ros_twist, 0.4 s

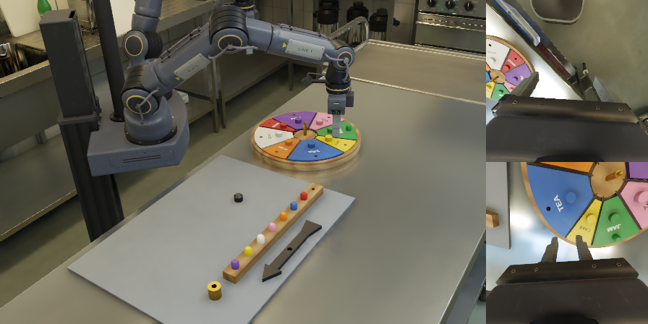R 595 -322 949, 1 0 -100, 37 93 0, 35. L 413 113 1078, 0 0 -100, 0 100 0, 110. Base. Camera 147 -1597 1666, 11 85 -52, 98 -17 -6

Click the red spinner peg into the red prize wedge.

right_twist: {linear: {x: -0.137, y: -0.189, z: 0.000}, angular: {x: 0.00, y: 0.00, z: 0.00}}
right_gripper: {position: 0.035}
left_twist: {linear: {x: 0.000, y: 0.000, z: 0.000}, angular: {x: 0.00, y: 0.00, z: 0.00}}
left_gripper: {position: 0.110}
cmd_vel: {linear: {x: 0.000, y: 0.000}, angular: {z: 0.000}}
